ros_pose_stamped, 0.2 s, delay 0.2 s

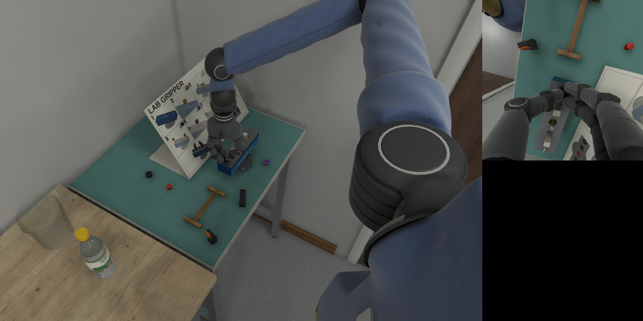R 319 -770 121, -1 0 -100, 94 -35 -1, 0, tips 0 -10 174, 15 12 177, -15 12 177. Base. Camera 313 60 1071, -4 -65 -76, -100 5 0
pose: {position: {x: 0.3193, y: -0.7697, z: 0.1212}, orientation: {x: -0.822, y: -0.569, z: 0.002, w: 0.002}}
gripper: {position: 0.0000}
thumb: {thumb_x: 0.0000, thumb_y: -0.0098, thumb_z: 0.1740}
index: {index_x: 0.0152, index_y: 0.0122, index_z: 0.1771}
middle: {middle_x: -0.0152, middle_y: 0.0121, middle_z: 0.1771}
base: {forward: 0.0000, left: 0.0000, turn_left: 0.000}

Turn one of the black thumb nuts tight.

pose: {position: {x: 0.3193, y: -0.7673, z: 0.1185}, orientation: {x: -0.978, y: -0.210, z: 0.002, w: 0.003}}
thumb: {thumb_x: 0.0000, thumb_y: -0.0074, thumb_z: 0.1738}
index: {index_x: 0.0152, index_y: 0.0085, index_z: 0.1757}
middle: {middle_x: -0.0152, middle_y: 0.0095, middle_z: 0.1758}
